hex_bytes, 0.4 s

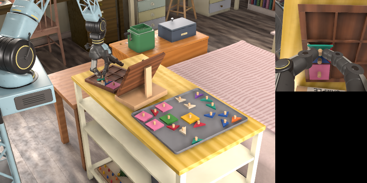R -230 921 1760, 2 100 -1, 67 -1 74, 5, tips 0 -17 176, 30 126 156, 0 11 179, -30 126 156. Base. Camera 983, -2 51 86, 100 4 0

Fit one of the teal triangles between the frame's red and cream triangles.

80C7FC8988017DE805FFF800800800800800800800800800800800800800800800
